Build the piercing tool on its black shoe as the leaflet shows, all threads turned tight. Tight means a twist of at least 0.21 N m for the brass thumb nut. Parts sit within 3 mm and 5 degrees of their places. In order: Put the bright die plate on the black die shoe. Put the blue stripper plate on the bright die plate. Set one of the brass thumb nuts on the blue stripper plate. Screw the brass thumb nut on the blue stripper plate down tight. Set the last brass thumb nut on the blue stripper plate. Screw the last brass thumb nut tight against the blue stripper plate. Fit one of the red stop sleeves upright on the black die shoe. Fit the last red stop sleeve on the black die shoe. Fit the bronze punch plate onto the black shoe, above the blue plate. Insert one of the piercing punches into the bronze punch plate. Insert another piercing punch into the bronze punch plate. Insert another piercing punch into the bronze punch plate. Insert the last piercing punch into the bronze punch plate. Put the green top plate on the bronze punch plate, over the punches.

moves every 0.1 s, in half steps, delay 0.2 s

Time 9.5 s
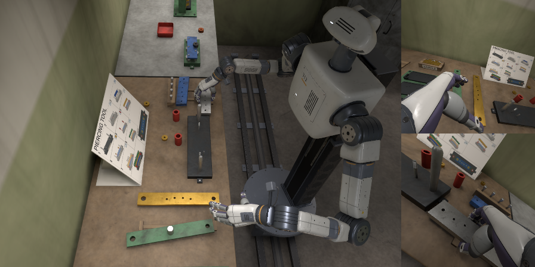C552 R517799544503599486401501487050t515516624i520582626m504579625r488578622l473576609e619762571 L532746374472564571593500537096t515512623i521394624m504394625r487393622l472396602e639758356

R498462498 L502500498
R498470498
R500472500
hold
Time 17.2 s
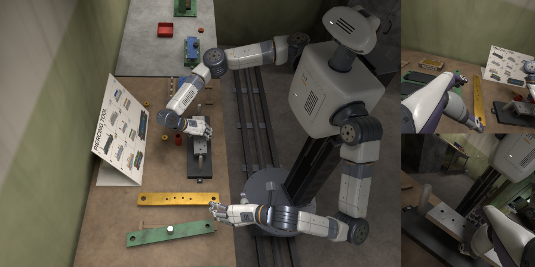C552 R508780471518598513597480516051t514514625i521581626m504579626r487578621l472575609e522714517 L531746374472564571593500537096t515512623i521394624m504394625r487393622l472396602e639759357

hold
hold
hold
R502488500
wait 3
R502490498500502500500t502530493r501496500
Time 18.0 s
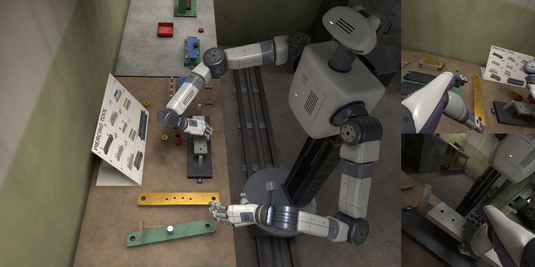C552 R508780471518598513597480516051t514514625i521581626m504579626r487578621l472575609e522714518 L531746374472564571593500537096t515512623i521394624m504394625r487393622l472396602e639759357

hold
R502494498498504498500
R500496498498504498500
R500500498
R502502498500502500500
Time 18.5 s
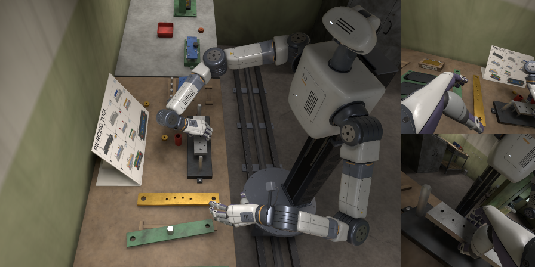C552 R508780471519597512597479514051t514514625i521581626m504579626r488578622l472575609e522715518 L532746374472564571593500537096t515512623i521394624m504394625r487393622l472396602e639759357

R502502498
R502498500
R500496500
hold
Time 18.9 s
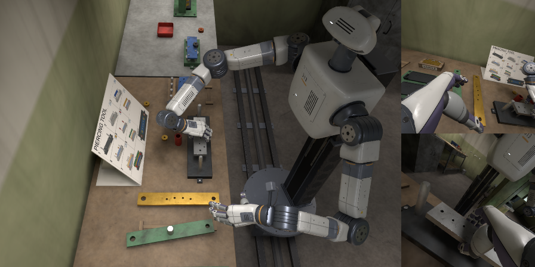C552 R508782470520597511597479513051t515514625i521581626m504579626r488578622l472575609e523716517 L532746374472564571593500537096t515512623i521394624m504394625r487393622l472396602e639759357

hold
hold
R502492500
R502496500498500500500
R502502500
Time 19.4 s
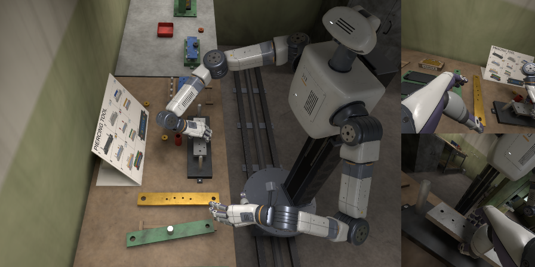C552 R508783470520597511597479513051t514514625i521581626m504579626r488578622l472575609e523717517 L531746374472564571593500537096t515512623i521394624m504394625r487393622l472396602e639759357

R500508500
R500514498500498500500
R500518498
R502518500
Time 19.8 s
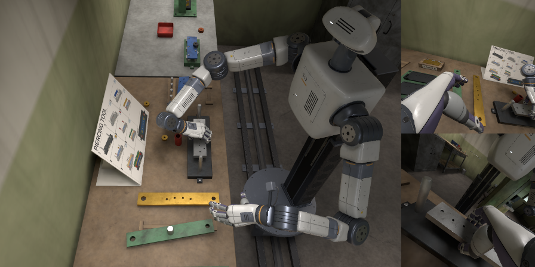C552 R508785470520597511597479513051t514514625i521581626m504579626r488578622l472575609e523718516 L532746374472564571593500537096t515512623i521394624m504394625r487393622l472396602e639759357

R502516500
R502514500
R500512500
R500506500
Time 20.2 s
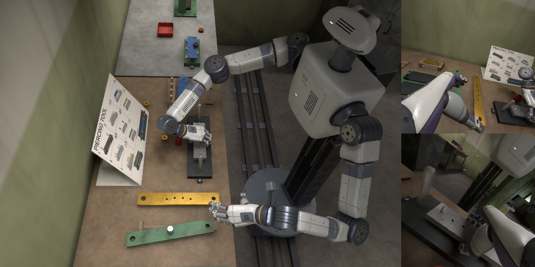C552 R508791470520597511597478514051t514514625i521581626m504579626r488578622l472575609e524721514 L532746374472564571593500537096t515512623i521394624m504394625r487393622l472396602e639759357

R502508500
R500508502
hold
Rt502529493i499483497m500489496r501495499
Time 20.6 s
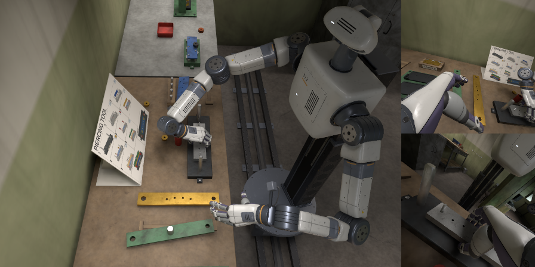C552 R508792470519598511597480514050t515515624i521581626m504579626r488578622l472575609e525721513 L532746374472564571593500537096t515512623i521394624m504394625r487393622l472396602e639759357

hold
R502514502t502522496i499487498m500491497r500496499
Rt500507500i500496500m500497500r500499500
R504514503t500498500i500501500m500501500r500501500l500501500
R504514503501502494500t500496500i500503500m500503500r500503500l500504500
